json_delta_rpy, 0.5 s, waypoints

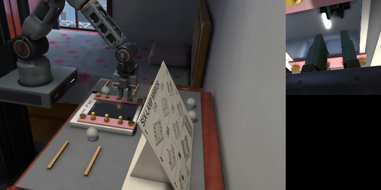R 503 -60 94, -1 0 -100, 100 0 -1, 25. Base. Camera 716 -966 599, -13 87 -47, 98 18 6

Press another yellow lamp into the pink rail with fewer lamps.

{"arm": {"position": {"x": 68.1, "y": 195.2, "z": -2.4}, "rotation": {"roll": 0.0, "pitch": 0.1, "yaw": 0.0}, "grip": 0.27}}
